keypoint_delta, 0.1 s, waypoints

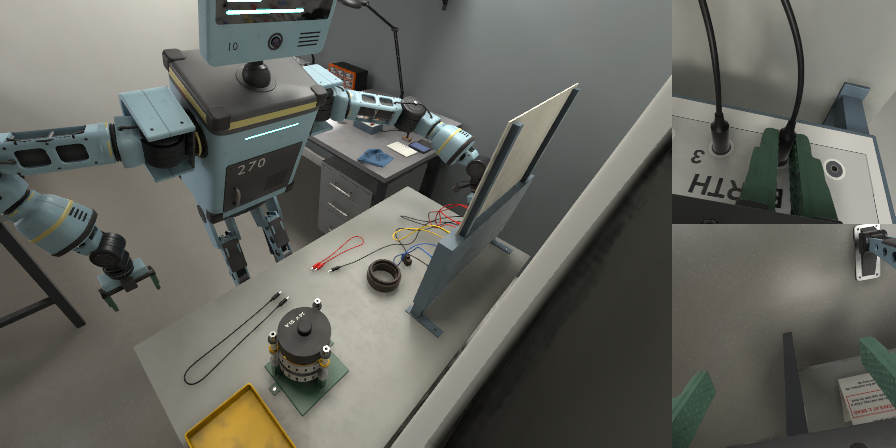R -544 846 566, 1 100 2, 72 -2 69, 110. L 609 701 865, 31 89 -33, 73 0 69, 10. Base. Camera 1563, 6 66 75, 100 -9 0

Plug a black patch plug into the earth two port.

R500500500 L509501490495498490509498504 B500500500
